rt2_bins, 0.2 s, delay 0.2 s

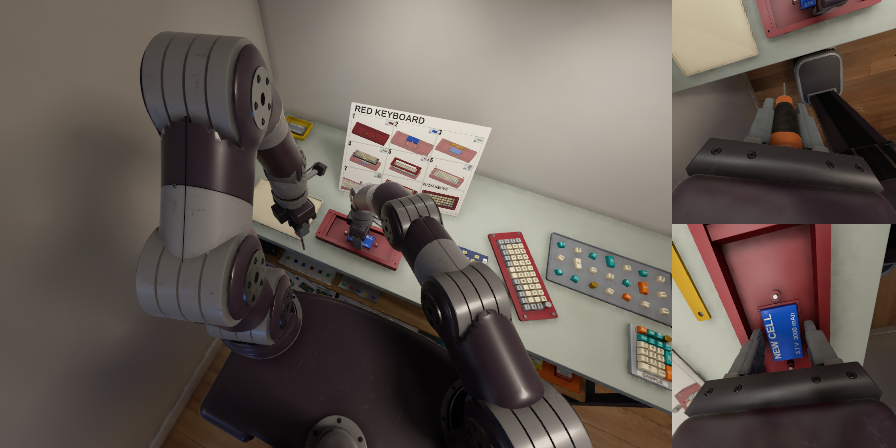R 446 136 880, 0 -5 -100, -100 1 0, 56. L 295 258 1115, 0 0 -100, -44 -90 0, 30. Base. Head 24 60. Camera 3 29 1755, 45 20 -87, 41 -91 0

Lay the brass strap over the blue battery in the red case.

0 130 126 150 128 128 128 163 128 128 128 128 128 128 255 128 128 128 128 128
